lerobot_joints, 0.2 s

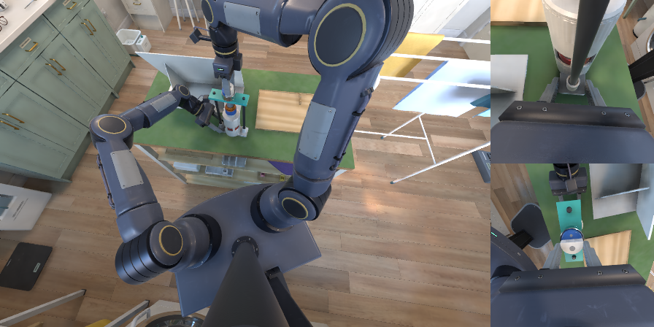R joints -28 28 -12 82 -14 77 -36, 487 -127 272, 0 0 -100, 83 -55 0, 42. L joints 6 81 37 56 -16 69 -102, 524 -71 18, -39 -59 -70, -83 55 0, 51. Torso joints 529. Base. Camera 28 -20 698, 36 -13 -92, -34 -94 0
{"right_j1.pos": -27.7, "right_j2.pos": 27.8, "right_j3.pos": -11.8, "right_j4.pos": 81.9, "right_j5.pos": -14.1, "right_j6.pos": 77.0, "right_j7.pos": -35.6, "right_grip.pos": 38, "left_j1.pos": 5.5, "left_j2.pos": 81.3, "left_j3.pos": 37.2, "left_j4.pos": 56.1, "left_j5.pos": -16.2, "left_j6.pos": 69.2, "left_j7.pos": -101.5, "left_grip.pos": 46, "t1.pos": 528.8, "forward.pos": 0.0, "left.pos": 0.0, "turn_left.pos": 0.0}

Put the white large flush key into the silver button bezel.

{"right_j1.pos": -27.5, "right_j2.pos": 28.0, "right_j3.pos": -11.8, "right_j4.pos": 82.2, "right_j5.pos": -14.1, "right_j6.pos": 76.5, "right_j7.pos": -35.6, "right_grip.pos": 29, "left_j1.pos": 5.5, "left_j2.pos": 81.4, "left_j3.pos": 37.1, "left_j4.pos": 56.2, "left_j5.pos": -16.3, "left_j6.pos": 69.0, "left_j7.pos": -101.5, "left_grip.pos": 38, "t1.pos": 528.6, "forward.pos": 0.0, "left.pos": 0.1, "turn_left.pos": 0.0}
